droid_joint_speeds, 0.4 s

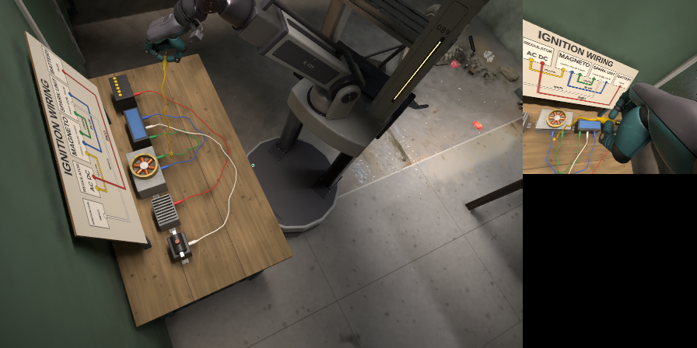R joints 35 127 65 -7 -90 16, 492 -338 1326, 7 6 -100, 62 -79 -1, 0, tips 19 38 103, 19 58 105, 7 33 70, -8 29 64, -17 31 56. Torso joints 698. Base. Camera 849 193 2019, -39 -18 -91, -66 74 14

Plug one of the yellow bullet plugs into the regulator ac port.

[0.00, 0.00, 0.000, 0.00, 0.00, 0.00, 1.00, 0.000, 0.000, 0.000, 0.000, 0.000, 0.000, 0.000, 0.000, 0.000, 0.000, 0.000, 0.000, 0.000, 0.000, 0.000, 0.000, -0.056, 0.143, 0.000]
